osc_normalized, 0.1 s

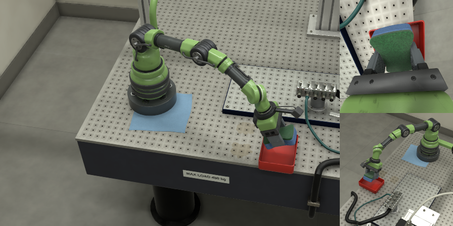R 478 -188 94, 42 0 -91, 0 -100 0, 52. Camera 560 -1381 1343, -25 68 -69, 96 26 -8

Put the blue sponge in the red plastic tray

[-0.007, -0.004, -0.082, 0.000, 0.000, 0.000, -0.04]
